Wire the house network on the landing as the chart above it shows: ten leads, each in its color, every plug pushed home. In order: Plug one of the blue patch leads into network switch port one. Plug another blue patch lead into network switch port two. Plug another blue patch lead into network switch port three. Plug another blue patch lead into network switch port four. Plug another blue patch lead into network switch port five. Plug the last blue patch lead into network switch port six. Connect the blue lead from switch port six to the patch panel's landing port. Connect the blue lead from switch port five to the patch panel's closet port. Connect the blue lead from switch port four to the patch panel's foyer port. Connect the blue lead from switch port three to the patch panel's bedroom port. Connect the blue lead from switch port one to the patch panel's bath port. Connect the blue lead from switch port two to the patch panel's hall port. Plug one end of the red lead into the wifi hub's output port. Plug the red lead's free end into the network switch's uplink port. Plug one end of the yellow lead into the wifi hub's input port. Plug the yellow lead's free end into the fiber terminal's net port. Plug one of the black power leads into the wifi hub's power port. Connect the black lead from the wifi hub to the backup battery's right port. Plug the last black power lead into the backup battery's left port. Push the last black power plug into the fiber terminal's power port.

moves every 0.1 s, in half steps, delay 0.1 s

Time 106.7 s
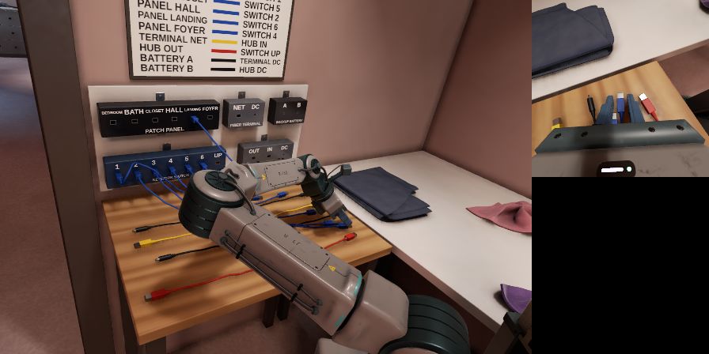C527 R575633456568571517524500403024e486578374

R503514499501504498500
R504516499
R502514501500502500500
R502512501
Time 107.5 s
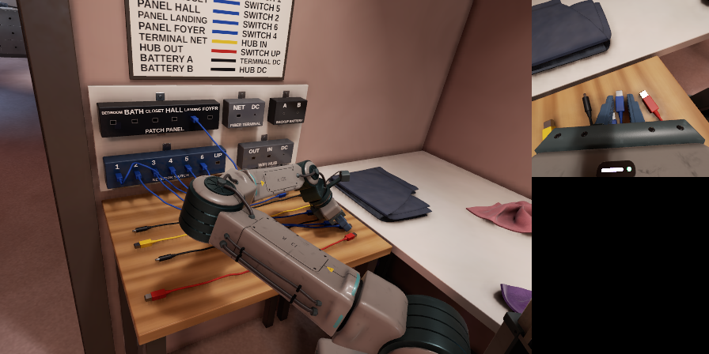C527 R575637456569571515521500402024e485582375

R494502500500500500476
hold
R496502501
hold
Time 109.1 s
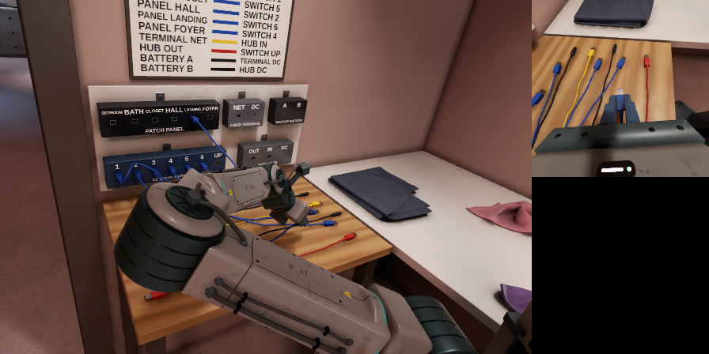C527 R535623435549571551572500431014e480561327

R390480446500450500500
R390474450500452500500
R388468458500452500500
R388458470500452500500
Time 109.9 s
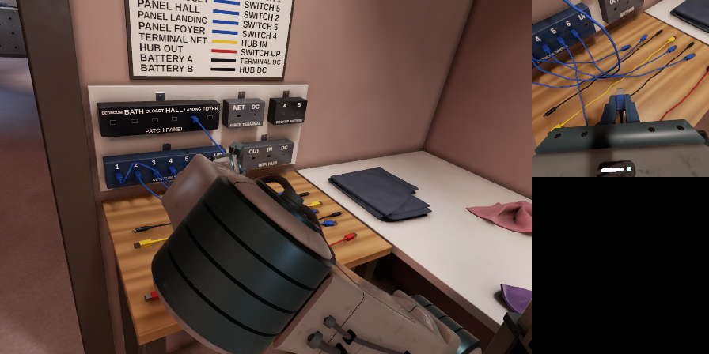C527 R489606421505571571600500492014e500540296

R411420531500470500500
R416416537500472500500
R418416542500472500500
R419420546499472502500
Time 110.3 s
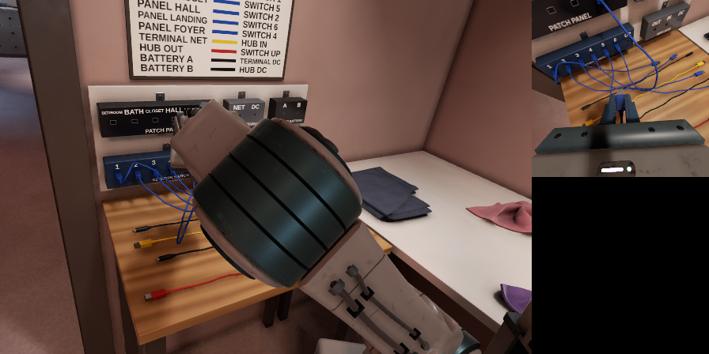C527 R471589427491571570599499514014e505532303

R422428550499474502500
R431448553501478503500
R440468554502480501500
R447484558500480500500
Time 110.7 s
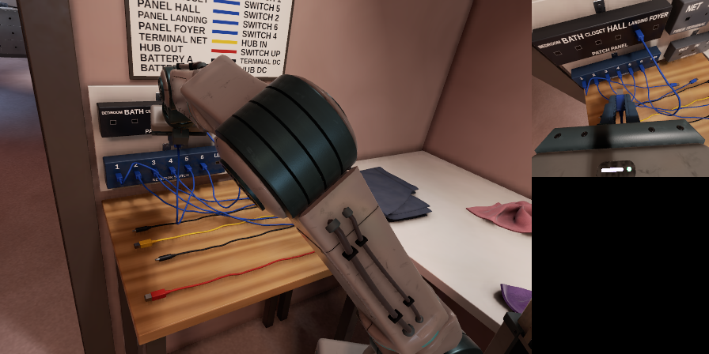C527 R455576438478571567595500531014e507527317

R452496562499482502500
R457506566499484502500e483516575
R459514564499484502500e480522571
R465518560500486500500e485524569
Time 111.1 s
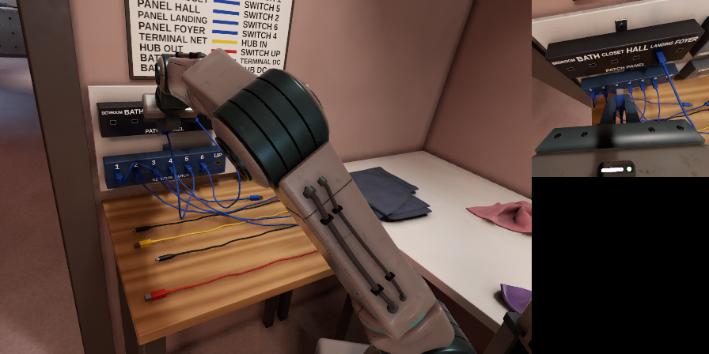C527 R445575450470571564590500543014e504529333

R471516554500488500500
R480512535
R487508519499496502500
R496504507
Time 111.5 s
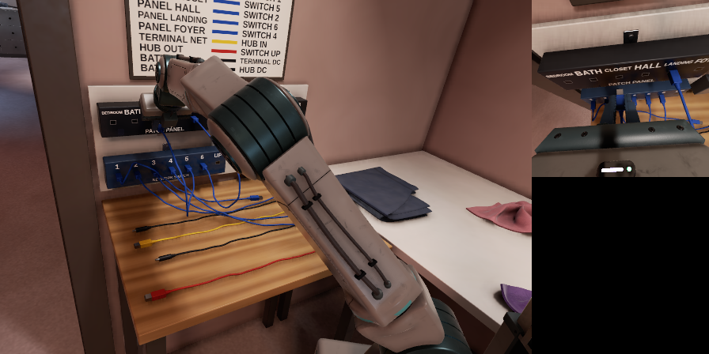C527 R439577460466571561587500549014e501533345

hold
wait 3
R500500500
R499498504501500498500
R497494508
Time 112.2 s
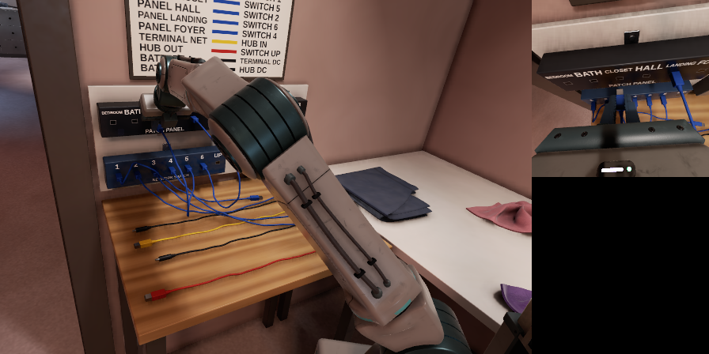C527 R439578461465571561587500550014e501534347

R497494509499500497500
R497494508499500497500
R496494507
R495496509
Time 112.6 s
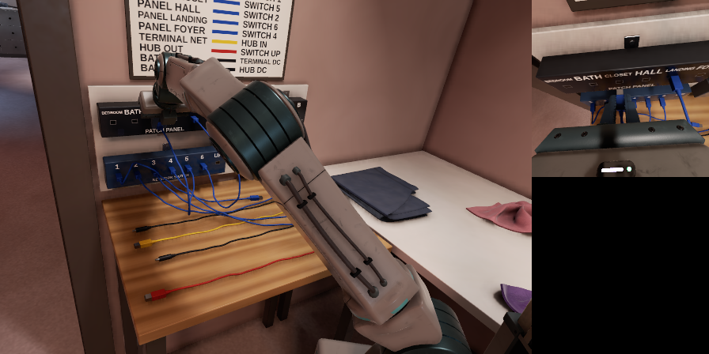C527 R439577462466572561587499550014e500535349

R496498511
R496500511
R495500509
R492500510
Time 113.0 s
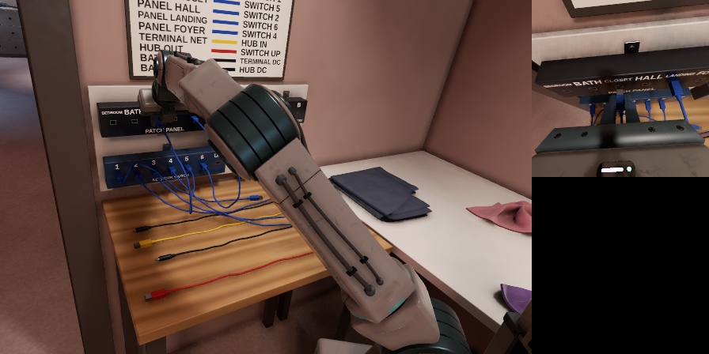C527 R438576464466572561587499550014e500537351

R494502511
R494500511
R492500510
R492500512
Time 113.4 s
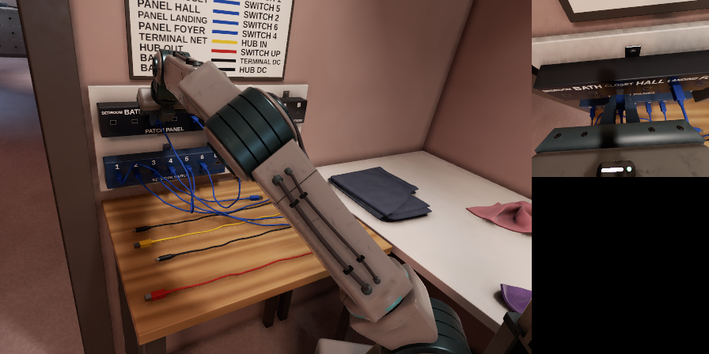C527 R437576466466572561587499550014e499538353

R491500514
R490500516
R488500517502500501500
R487500519
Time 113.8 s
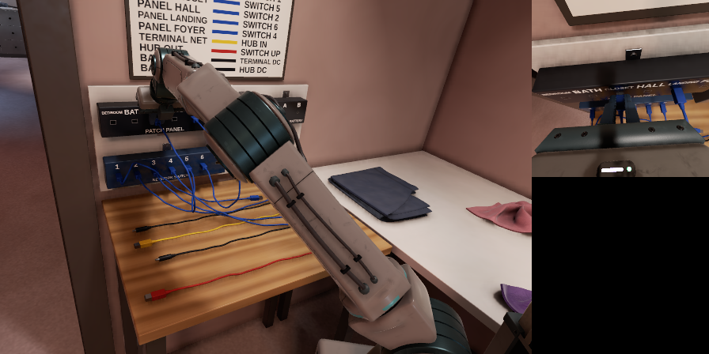C527 R436576467467573560587499550014e498540356

R488500517
R486502523
R497504503500500500500
R497502503504500501500
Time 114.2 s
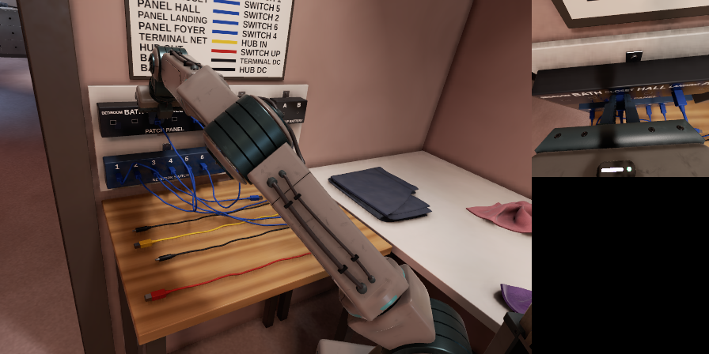C527 R435576468468574559587498549014e498542358

hold
R496502505
hold
hold
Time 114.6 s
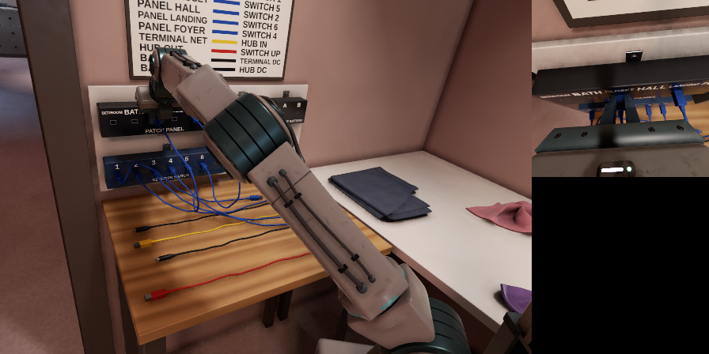C527 R435576468468573560587498549014e498541356

R496502505501500503500
R497500503
hold
R499500502
hold
R497500501
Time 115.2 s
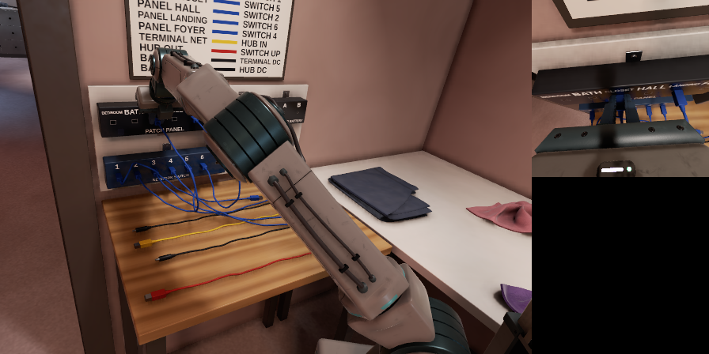C527 R435576468467572561587498549014e498540356

hold
R499500502502500501510
hold
hold
R496500499
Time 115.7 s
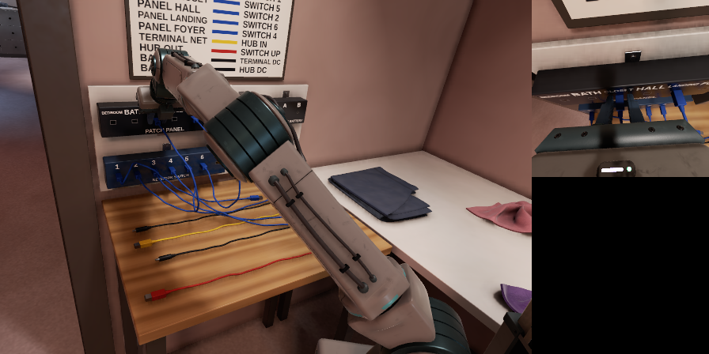C527 R436576468467572561587498549024e498540356

R497498497
R503486486
R517472474501500503500
R539464458501504503500
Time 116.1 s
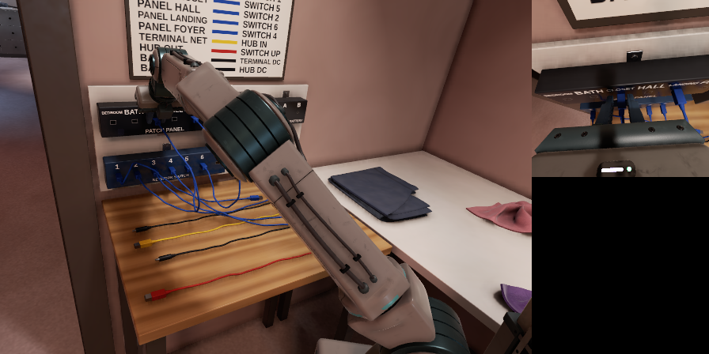C527 R436574466467572561587498549024e499539355

R558472448499512502500
R578496444497522501500
R596522446496530499500
R606536449495536496500e507484418
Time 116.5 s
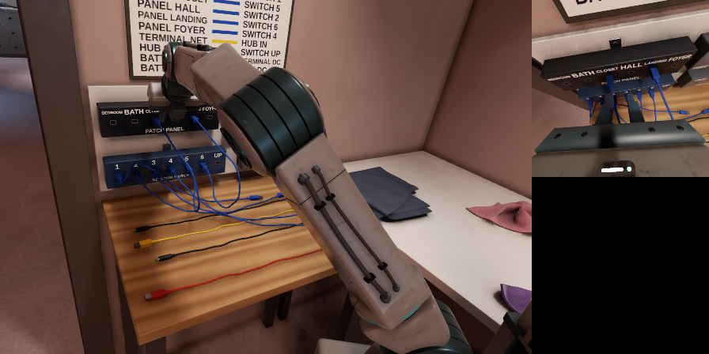C527 R449571456472572564592500540024e504530341

R608536450492538497500e499496422
R608536448492538497500
R610538449494536498500
R609540452494538498500
